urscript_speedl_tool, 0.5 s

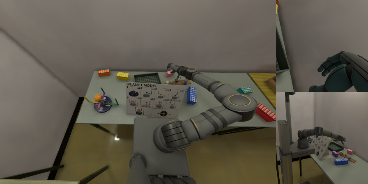R 277 588 581, -5 88 48, -54 -43 73, 33, tips 13 16 104, 18 62 105, 3 62 105. Base. Camera 752, 0 86 52, 100 0 0

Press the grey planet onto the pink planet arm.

speedl(in_tool([-0.013, -0.132, 0.089, 0.68, 0.27, 0.31]), a=5)
rq_move(150)
set_thumb([0.000, 0.000, 0.000])
set_index([0.000, 0.000, 0.000])
set_middle([0.000, 0.000, 0.000])
set_base([0.000, 0.000, 0.000])
